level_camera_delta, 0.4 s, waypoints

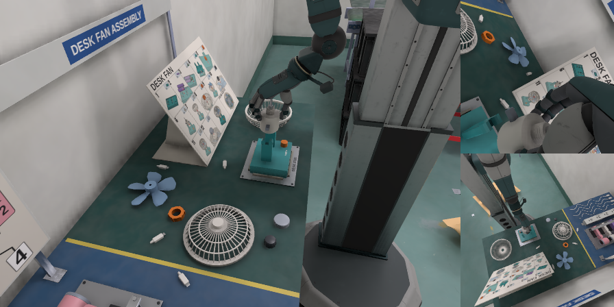R 96 431 696, -3 98 19, -100 -3 -2, 46, tips 16 16 124, 22 77 126, 4 78 126. Base. Camera 608, -2 63 78, 100 4 0

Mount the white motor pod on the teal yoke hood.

R501514500500500503485t502525494i499483497m500490498 B500500500
